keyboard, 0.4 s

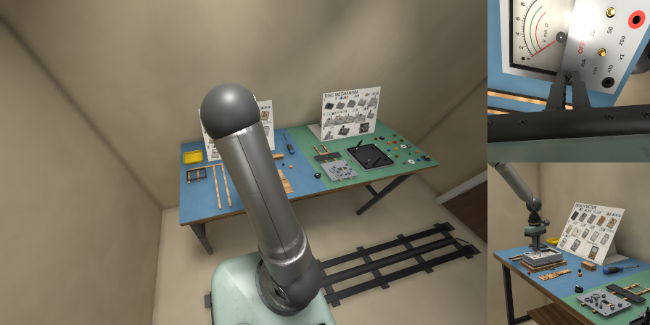R 10 652 475, 0 100 0, 53 0 -85, 8. Base. Head -14 48. Camera 728, 0 75 66, 100 0 0

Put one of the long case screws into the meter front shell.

> d1 f1 e50 x8
